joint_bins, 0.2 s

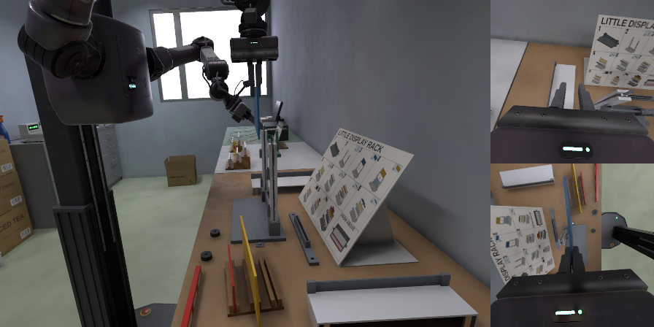R joints 140 18 -127 95 -74 42 61, 496 -125 408, 1 -9 -100, -100 -9 0, 3. L joints 119 57 -130 134 -57 -47 -16, 496 230 274, 74 10 -67, 12 -99 -1, 24. Torso joints 860. Base. Camera 533 -812 416, -10 96 -26, 99 9 -5

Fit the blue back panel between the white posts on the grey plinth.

129 132 128 132 128 127 128 0 128 124 130 129 122 127 136 55 128 123 113 138
